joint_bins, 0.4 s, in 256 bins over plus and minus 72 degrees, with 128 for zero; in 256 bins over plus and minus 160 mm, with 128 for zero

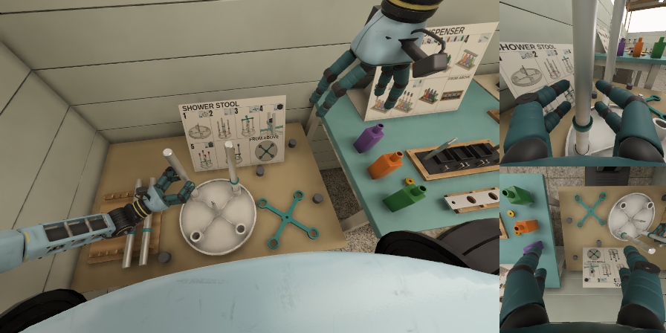R joints 147 62 -119 119 -58 98 143, 367 -243 512, 0 0 -100, 0 100 0, 112, tips 19 -66 131, 19 66 131, -19 66 131, -19 -66 131. L joints 49 59 -112 86 -135 -57 -81, 423 164 178, 50 -87 0, -87 -50 1, 35, tips 19 26 131, 19 -26 131, -19 -26 131, -19 26 131. Torso joints 739. Base. Camera 119 -10 751, 49 -8 -87, -15 -99 0

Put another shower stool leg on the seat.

128 128 128 128 128 128 128 255 128 128 128 128 128 128 128 128 128 128 128 128 128 129 128 129 127 128 128 81 128 128 128 128 128 128 128 128 128 128 128 128 128 128 128 128
